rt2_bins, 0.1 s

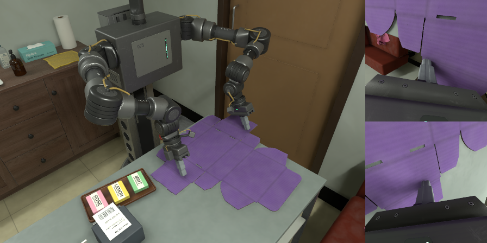R 540 -213 798, 43 -6 -90, 90 -2 43, 0. L 548 196 797, 43 4 -90, -90 2 -43, 0. Base. Camera 1094 -676 1609, -60 52 -61, 68 73 -5

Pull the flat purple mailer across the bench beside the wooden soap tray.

0 114 129 128 128 133 128 255 114 129 128 129 133 128 255 128 128 128
